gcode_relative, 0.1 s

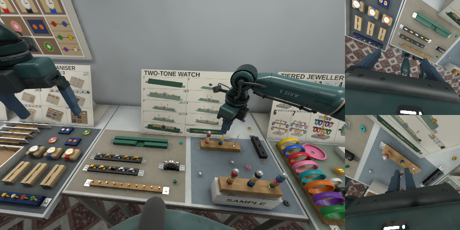R 451 -255 121, 0 0 -100, 60 -80 0, 14. L 403 259 289, 1 0 -100, 0 -100 0, 110. Base. Camera 114 -10 493, 76 -9 -64, -11 -99 0

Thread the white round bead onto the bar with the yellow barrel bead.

T1 G91 G1 X0.0 Y0.1 Z-5.0 A0.0 B0.0 C0.0 S11.0
